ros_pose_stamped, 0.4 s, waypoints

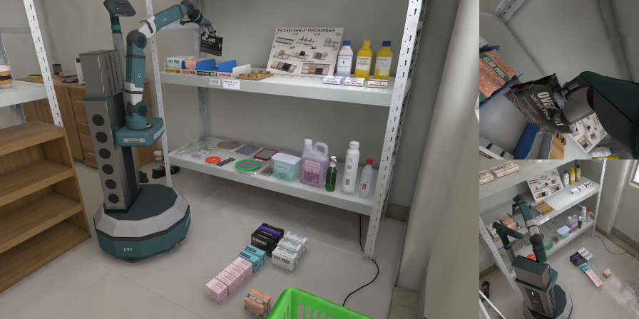R 423 387 1150, 34 7 -94, 46 86 23, 17, tips 15 31 124, 21 63 125, 4 64 125. Base. Camera 683 -1653 1253, -4 92 -40, 100 4 -1
pose: {position: {x: 0.4226, y: 0.3868, z: 1.1501}, orientation: {x: 0.254, y: 0.951, z: 0.080, w: 0.157}}
gripper: {position: 0.0173}
thumb: {thumb_x: 0.0151, thumb_y: 0.0311, thumb_z: 0.1241}
index: {index_x: 0.0213, index_y: 0.0629, index_z: 0.1251}
middle: {middle_x: 0.0041, middle_y: 0.0639, middle_z: 0.1249}
base: {forward: 0.0000, left: 0.0000, turn_left: 0.000}

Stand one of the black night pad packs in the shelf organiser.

pose: {position: {x: 0.4416, y: 0.3792, z: 1.1138}, orientation: {x: 0.283, y: 0.947, z: 0.060, w: 0.135}}
gripper: {position: 0.0021}
thumb: {thumb_x: 0.0158, thumb_y: 0.0354, thumb_z: 0.1230}
index: {index_x: 0.0208, index_y: 0.0591, index_z: 0.1242}
middle: {middle_x: 0.0041, middle_y: 0.0624, middle_z: 0.1241}
base: {forward: -0.0001, left: 0.0000, turn_left: 0.000}
